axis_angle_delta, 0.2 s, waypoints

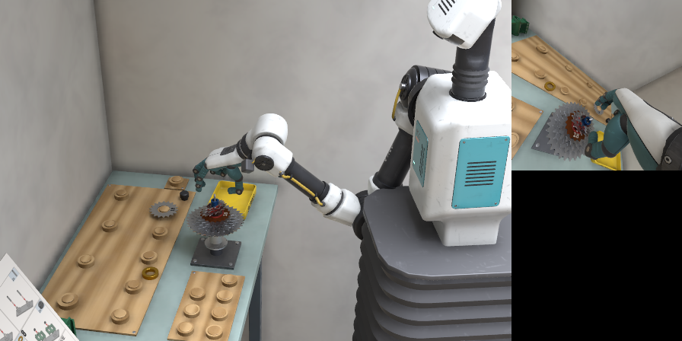R 466 -294 188, 8 -15 -99, 93 -35 13, 62, tips 16 17 107, 21 95 126, 4 92 122, -10 40 66, -21 39 60. Base. Camera 495 1291 1208, -6 -85 -52, -100 7 0

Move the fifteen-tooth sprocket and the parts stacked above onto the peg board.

position: 0.0 -0.1 -1.3; rotation: 0.05 0.02 1.00 8.7; gripper: 6.6; thumb: 0.0 -0.1 0.1; index: 0.0 0.3 0.0; middle: 0.0 0.6 0.3; ring: 0.0 0.0 0.0; little: 0.0 0.0 0.0
base: 0.0 0.0 0.0
